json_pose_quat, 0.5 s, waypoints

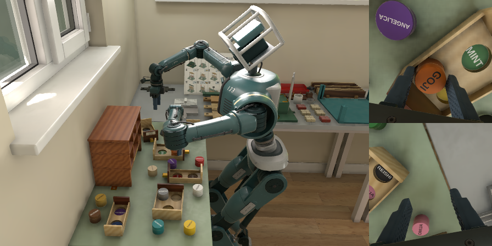R 481 -298 122, 1 0 -100, -17 -99 0, 56. L 357 36 41, 0 0 -100, 64 -77 0, 46. Base. Camera 291 1267 851, 2 -88 -47, -100 -3 1
{"right": {"position": [0.481, -0.298, 0.122], "rotation": [0.001, -0.996, 0.085, -0.005], "gripper": 0.056}, "left": {"position": [0.357, 0.036, 0.041], "rotation": [0.000, -0.940, -0.340, -0.001], "gripper": 0.046}, "base": [0.000, 0.000, 0.000]}

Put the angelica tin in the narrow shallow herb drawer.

{"left": {"position": [0.362, 0.065, 0.087], "rotation": [0.001, -0.939, -0.345, -0.001]}}
